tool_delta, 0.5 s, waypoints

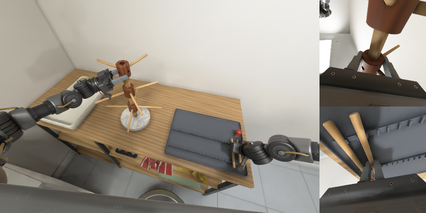R 417 702 275, 7 90 44, -96 -5 27, 11. L -165 353 499, 93 -27 23, -24 0 97, 57. Base. Camera 727, 0 77 64, 100 0 0

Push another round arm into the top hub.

R480519465494501493489 L504501499500501500490 B500500500
